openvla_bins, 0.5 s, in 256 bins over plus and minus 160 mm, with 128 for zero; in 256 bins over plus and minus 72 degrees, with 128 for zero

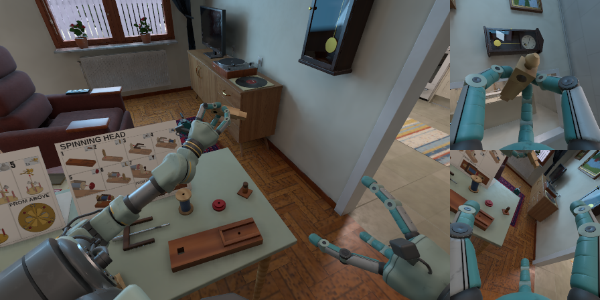R 241 135 407, -34 -33 88, 91 -36 22, 142, tips 0 -82 147, 71 41 147, -71 41 147. L -11 -129 679, 49 -76 43, -62 -65 -45, 22, tips 0 16 143, 27 -14 147, -10 -1 142. Base. Head 38 37. Camera 1451, 0 -80 -60

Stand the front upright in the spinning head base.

128 128 128 128 128 128 255 128 128 128 128 128 128 128 128 128 110 205 138 154 117 186 13 128 128 128 128 128 128 128 128 128 128 128 128 128 128
